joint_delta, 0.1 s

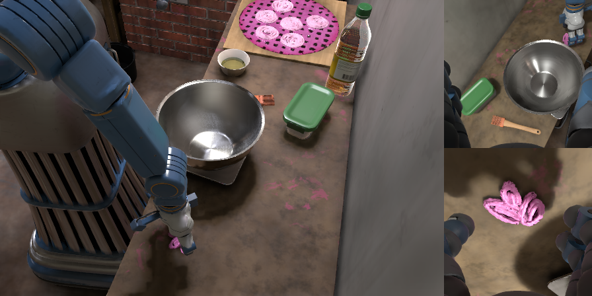R joints 25 56 -7 100 145 -18 62, 425 -347 57, 1 3 -100, -53 85 2, 80, tips 0 -52 116, 15 50 118, -15 50 118. L joints -8 15 -7 138 -80 -32 101, 421 25 400, 46 -73 -51, -89 -39 -23, 115, tips 0 72 116, 15 -71 117, -15 -71 117. Torso joints 321. Camera 548 -742 858, -5 61 -79, 100 10 1

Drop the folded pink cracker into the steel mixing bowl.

R490507495489487487541501t500501499i500500500m500500500 L500500500501501500498500
